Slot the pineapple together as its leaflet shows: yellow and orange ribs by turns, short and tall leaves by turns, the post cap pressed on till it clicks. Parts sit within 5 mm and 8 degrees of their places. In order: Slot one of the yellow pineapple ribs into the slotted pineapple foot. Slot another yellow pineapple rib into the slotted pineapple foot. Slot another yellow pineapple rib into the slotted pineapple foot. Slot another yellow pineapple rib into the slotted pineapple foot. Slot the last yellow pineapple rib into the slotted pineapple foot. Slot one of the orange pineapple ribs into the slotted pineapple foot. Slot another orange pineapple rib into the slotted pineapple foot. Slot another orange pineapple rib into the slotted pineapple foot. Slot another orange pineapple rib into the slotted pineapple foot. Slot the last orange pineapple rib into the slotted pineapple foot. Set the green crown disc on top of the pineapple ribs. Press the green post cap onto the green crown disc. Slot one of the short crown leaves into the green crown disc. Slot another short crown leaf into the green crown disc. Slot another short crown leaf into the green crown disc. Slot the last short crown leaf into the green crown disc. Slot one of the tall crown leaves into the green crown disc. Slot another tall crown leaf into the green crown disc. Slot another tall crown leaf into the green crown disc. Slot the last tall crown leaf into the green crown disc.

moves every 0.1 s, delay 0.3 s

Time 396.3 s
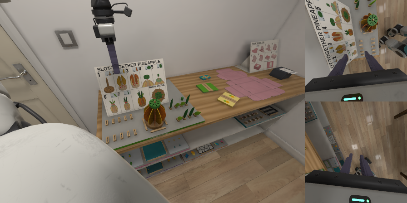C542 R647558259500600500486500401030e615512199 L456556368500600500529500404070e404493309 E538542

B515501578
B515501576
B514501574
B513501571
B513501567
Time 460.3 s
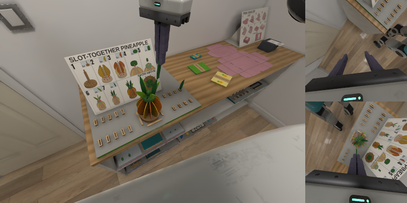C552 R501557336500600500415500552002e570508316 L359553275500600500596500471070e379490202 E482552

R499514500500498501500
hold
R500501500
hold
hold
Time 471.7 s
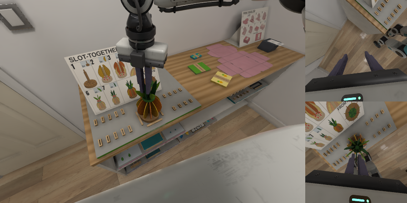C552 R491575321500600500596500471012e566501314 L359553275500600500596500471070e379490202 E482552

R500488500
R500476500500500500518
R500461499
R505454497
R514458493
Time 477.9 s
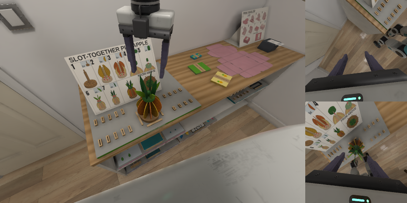C552 R494556327499600500596501471090e568496311 L359553275500600500596500471070e379490202 E482552

R542498466499500499500
R542500465
R535501470
R524501479
R513501489
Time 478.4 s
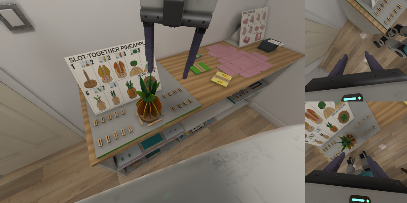C552 R513550312500600501596501471090e587495303 L359553275500600500596500471070e378490202 E482552

R505500496
hold
hold
hold
hold
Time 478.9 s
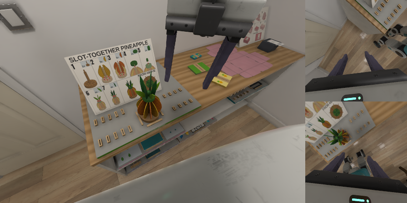C552 R520550306500600500596500471090e594496300 L359553275500600500596500471070e378490202 E482552

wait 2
R496500503500495500509
R492500507500487500500
R485500513500475500500e485500509
R479500518500464500500e479501512
R474500521500458500500e474504515
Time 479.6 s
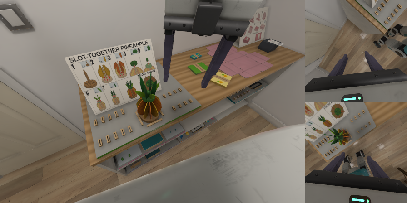C552 R519551307500600500598500480091e592497302 L359553275500600500596500471070e378490202 E482552

R473500522500455501500e472507516
R472500523501453501500e472508515
R472501523501453501500e471508514
R474503522501456500500e472509512
R476507520501460500500e475510510
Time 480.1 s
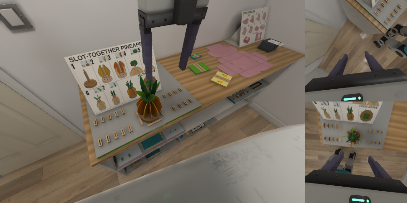C552 R505550319500600499582500557099e577499310 L359553275500600500596500471070e379490202 E482552

R483517514500471501500e484512508
R490528509500482501500
R496535505501491501500
R499537501
R500529500
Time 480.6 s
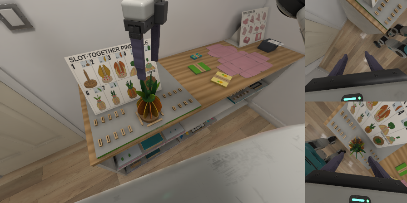C552 R494558328500600499532501595099e566505316 L359553275500600500596500471070e379490202 E482552

R500518500
R500508499
R500502499
hold
hold
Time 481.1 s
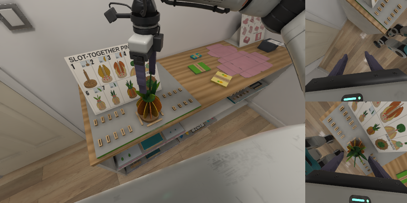C552 R494571328500600500529500596099e568512318 L359553275500600500596500471070e379490202 E482552

R500500501500500500489
R500500501500500500483
R500500500
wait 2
R500500500500500500495
hold
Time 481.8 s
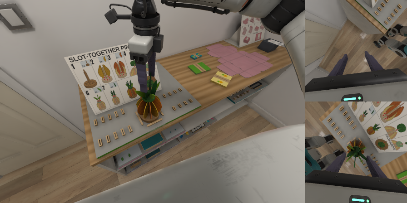C552 R493571328500600500529500596082e568512318 L359553275500600500596500471070e379490202 E482552

R500500500500500500494
hold
hold
hold
hold
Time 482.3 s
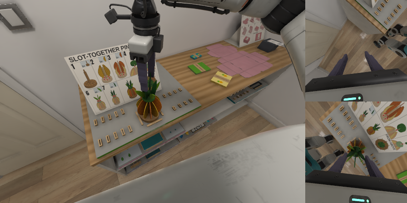C552 R493571328500600500529500596071e568512318 L359553275500600500596500471070e379490202 E482552

hold
hold
hold
R500500500500500500519
hold
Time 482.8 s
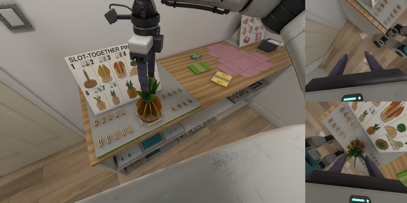C552 R493571328500600500529500596071e568512318 L359553275500600500596500471070e379490202 E482552

hold
hold
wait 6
R500495500
R500487500
R500475499
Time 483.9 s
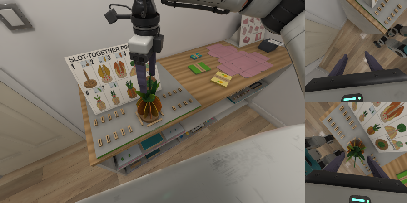C552 R493571328500600500529500596090e568512318 L359553275500600500596500471070e379490202 E482552

R499462499
R495458495500504499500
R489467486500510499500
R480481475500518500500
R471493464500527500500e476481492
